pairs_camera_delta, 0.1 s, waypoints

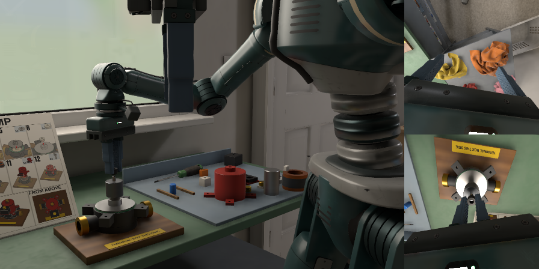R -205 77 924, 1 99 16, -51 15 -85, 16. L -26 -41 399, 0 99 17, 12 17 -98, 110. Base. Camera 393, 0 -99 -17

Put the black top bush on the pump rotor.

R: position x=+1 y=+12 z=+2 grip=-3 | L: position x=+0 y=+0 z=+0 | base forward=+0 left=+0 turn_left=+0.0
